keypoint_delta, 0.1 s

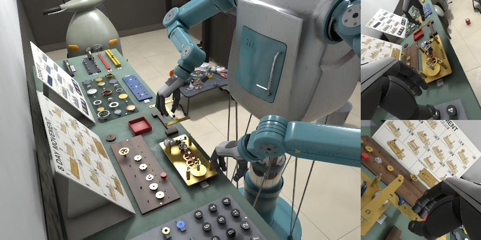R -67 600 885, -5 100 -2, -89 -5 -44, 12, tips 16 32 124, 24 59 125, 7 59 125. L 110 581 544, 0 100 0, 74 0 -67, 30, tips 15 -24 124, 24 -69 125, 6 -69 126. Base. Camera 717, -2 59 81, 100 4 0

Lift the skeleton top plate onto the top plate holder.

R479503551490499495511501506t501508498i499496498m500496499 L500500500504500497497500503t500500500i500501500
